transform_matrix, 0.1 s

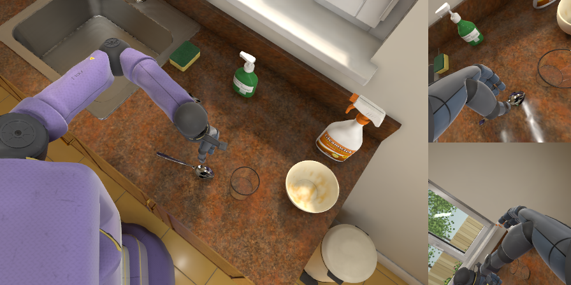R 477 -87 1245, -7 99 12, 100 8 -3, 83, tips 17 -11 104, 26 92 107, 7 92 107. L 439 271 1024, -13 -43 -90, -46 -77 44, 25, tips 17 -20 105, 26 -61 107, 7 -61 107. Camera 376 -36 1836, 10 38 -92, 99 -12 6
right matrix: 0.040 0.996 -0.075 0.477 -0.120 0.079 0.990 -0.087 0.992 -0.031 0.123 1.245; gripper: 0.083; thumb: 0.017 -0.011 0.104; index: 0.026 0.092 0.107; middle: 0.007 0.092 0.107
left matrix: 0.877 -0.461 -0.132 0.439 -0.470 -0.773 -0.425 0.271 0.095 0.435 -0.895 1.024; gripper: 0.025; thumb: 0.017 -0.020 0.105; index: 0.026 -0.061 0.107; middle: 0.007 -0.061 0.107

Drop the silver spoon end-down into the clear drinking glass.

right matrix: 0.039 0.996 -0.075 0.477 -0.121 0.080 0.989 -0.087 0.992 -0.030 0.124 1.245
left matrix: 0.865 -0.451 -0.220 0.440 -0.501 -0.761 -0.411 0.266 0.017 0.466 -0.884 0.994; gripper: 0.026; thumb: 0.017 -0.019 0.105
